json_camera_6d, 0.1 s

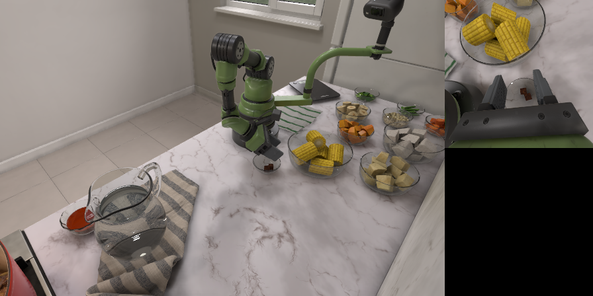R 165 4 826, 79 50 35, -3 61 -79, 49. Camera 593, -1 -79 -61
{"arm": {"position": [0.165, 0.004, 0.826], "rotation": [0.607, -0.617, -0.501, -0.035, 0.610, -0.792], "gripper": 0.049}}

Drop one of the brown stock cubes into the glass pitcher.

{"arm": {"position": [0.165, 0.005, 0.826], "rotation": [0.607, -0.618, -0.499, -0.034, 0.608, -0.794], "gripper": 0.049}}
